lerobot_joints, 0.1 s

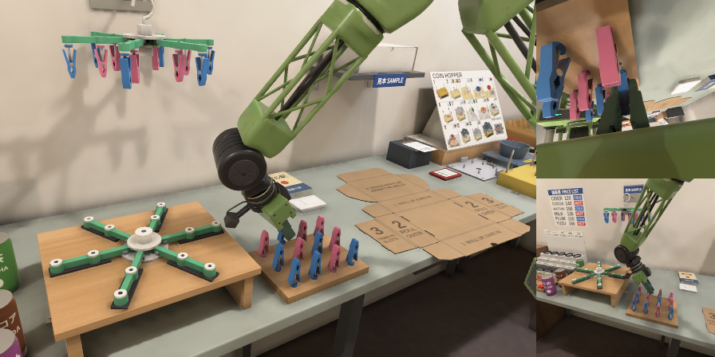R joints -4 42 102 -21 66 -22, 759 -28 47, -43 -36 -83, 64 -77 1, 12. Torso joints 553. Base. Camera 752 712 497, 8 -92 -40, -99 -11 7
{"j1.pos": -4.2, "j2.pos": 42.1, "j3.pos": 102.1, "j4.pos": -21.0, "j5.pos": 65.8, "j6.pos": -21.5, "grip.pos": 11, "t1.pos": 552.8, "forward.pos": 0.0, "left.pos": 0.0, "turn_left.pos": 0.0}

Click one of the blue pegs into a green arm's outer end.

{"j1.pos": -5.0, "j2.pos": 40.6, "j3.pos": 99.6, "j4.pos": -24.6, "j5.pos": 68.2, "j6.pos": -27.9, "grip.pos": 0, "t1.pos": 552.8, "forward.pos": 0.1, "left.pos": 0.0, "turn_left.pos": 0.0}
